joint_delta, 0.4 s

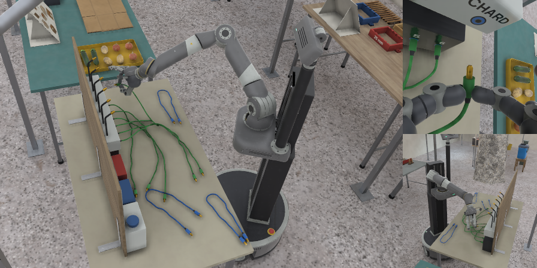R joints 49 56 67 97 89 -53 -54, 817 -100 1007, 69 -20 -70, 41 -69 59, 6, tips 0 -17 158, 30 94 177, 0 12 161, -30 95 177. Torso joints 742. Base. Camera 231 1498 2454, 5 -68 -73, -98 -17 9

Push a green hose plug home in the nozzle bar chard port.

R384500419465403392617494t500520487i500499500m500469477r500500500 B500500500
